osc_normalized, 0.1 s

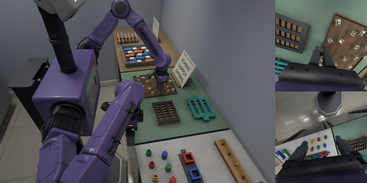R 298 -199 236, 0 0 -100, 0 100 0, 94. L 477 216 85, 0 0 -100, -29 96 0, 17. Base. Camera 307 -588 819, 3 73 -69, 100 -3 1

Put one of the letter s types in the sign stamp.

[0.000, 0.000, 0.000, 0.000, 0.000, 0.000, -1.00, 0.021, -0.112, 0.000, -0.001, 0.000, -0.274, 0.76, 0.000, 0.000, 0.000]
